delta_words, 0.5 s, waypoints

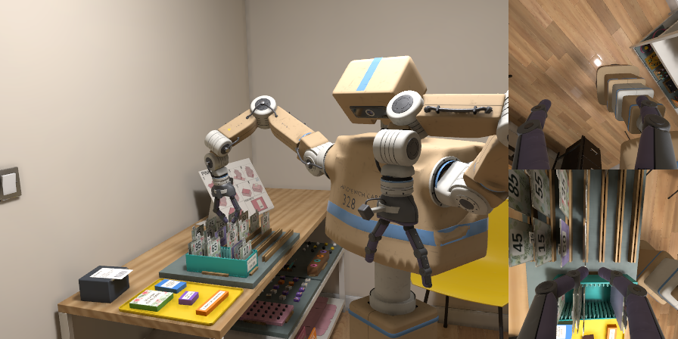R -115 488 1693, 13 98 14, 92 -7 -38, 14, tips 0 -15 146, 0 15 147. L 259 363 876, 0 100 0, -49 0 87, 126, tips 0 75 146, 0 -74 147. Base. Camera 659, -1 18 98, 100 5 0

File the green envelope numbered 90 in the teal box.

R right 97 down 2 away 176 tipaway 0 close 1t500500500i500500500 L right 0 tipaway 0 B500500500
